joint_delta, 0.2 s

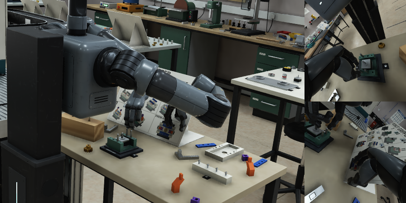R joints 43 57 -51 93 -81 61 124, 497 -90 91, 0 0 -100, 8 100 0, 53, tips 17 12 124, 27 81 125, 6 81 125, -13 40 67. L joints 84 50 -88 123 122 -60 -74, 328 -6 108, 0 0 -100, 87 50 0, 18, tips 17 -30 124, 25 -64 125, 6 -64 125, -13 -41 67. Torso joints 703. Base. Camera -892 -1221 734, 71 64 -29, 69 -72 8

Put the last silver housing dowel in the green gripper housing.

R501501501501500501501501t500500500i500499500m500499500r500500499 L506500497499506501498501t500500500i500500500m500500500r500500499 T498 B500500500
